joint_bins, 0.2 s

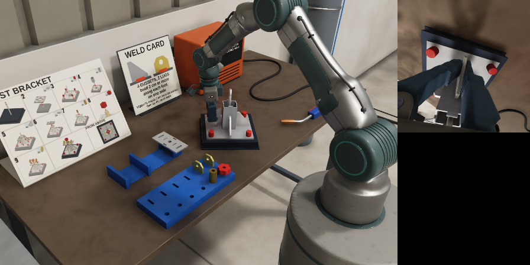R joints -6 46 87 -6 50 128, 636 47 886, -5 -9 -99, 89 -46 0, 5. Torso joints 187. Base. Camera -409 708 1640, 72 -42 -55, -49 -87 1

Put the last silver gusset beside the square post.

128 128 129 128 127 128 0 128 128 128 128
